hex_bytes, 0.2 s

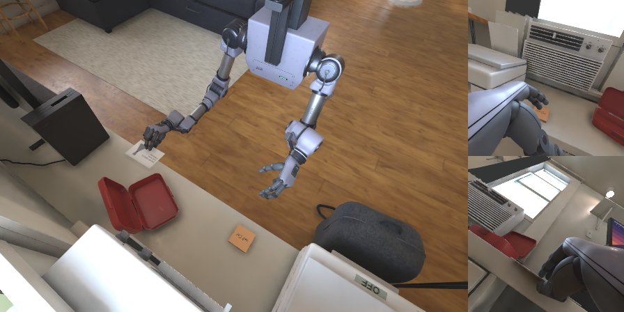R -362 896 626, -40 39 -83, -17 -92 -35, 8, tips 15 33 125, 21 54 126, 5 59 125, -11 40 66, -27 37 60. L 126 744 380, -79 62 -4, 1 7 100, 82, tips 14 2 125, 25 -95 126, 5 -95 126, -11 -40 66, -27 -37 60. Base. Camera 898, 3 84 55, 100 -3 0

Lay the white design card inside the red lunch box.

800800800800800800FFF8008298017FD7EF7F58007D7801800800800800800800800800800800800800261800800800800800800800800800800800800800800800800800800
